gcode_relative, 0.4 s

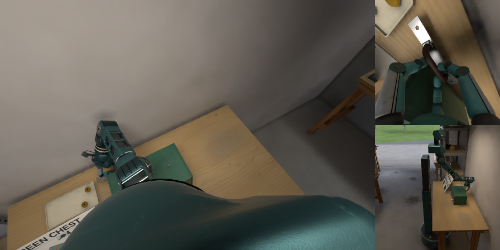R 481 163 74, -13 0 -99, 46 -89 -6, 31, tips 0 -31 153, 8 4 152, -27 16 153. Base. Head -26 57. Camera 92 -30 876, 49 -23 -84, -43 -90 0

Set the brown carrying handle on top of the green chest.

G91 G1 X-2.4 Y7.9 Z1.7 A0.2 B-0.6 C5.5 S28.2
